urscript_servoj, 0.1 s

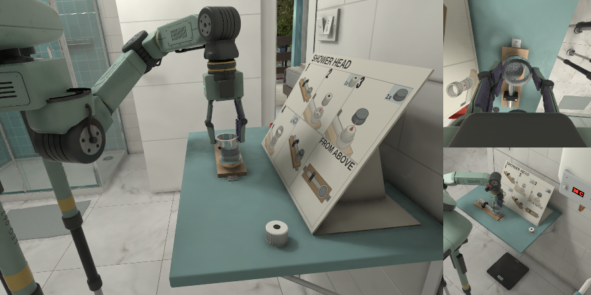R joints -65 116 67 120 56 95 -153, 584 -26 101, 0 0 -100, -100 -1 0, 56. Torso joints 526. Camera 483 -644 327, 13 92 -38, 98 -17 -6
servoj([-1.1364, 2.0181, 1.1617, 2.0956, 0.9835, 1.6609, -2.6638])
rq_move(136)
set_torso([0.526])

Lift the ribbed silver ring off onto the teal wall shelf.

servoj([-1.0891, 2.0478, 1.1205, 2.1561, 0.9314, 1.6446, -2.6957])
rq_move(155)
